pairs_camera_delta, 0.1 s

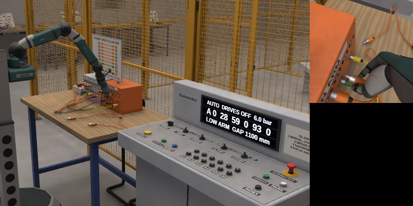R -354 -56 3175, 1 54 84, 34 79 -51, 5, tips 16 33 124, 15 61 125, 7 45 63. Base. Camera 1824, 2 -96 -28

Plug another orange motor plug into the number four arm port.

position x=+2 y=+0 z=+1 rotation rx=-0.4 ry=-1.5 rz=-0.3 grip=-5 thumb thumb_x=+2 thumb_y=+25 thumb_z=-10 index index_x=+5 index_y=-25 index_z=-11 middle middle_x=+0 middle_y=+0 middle_z=+0
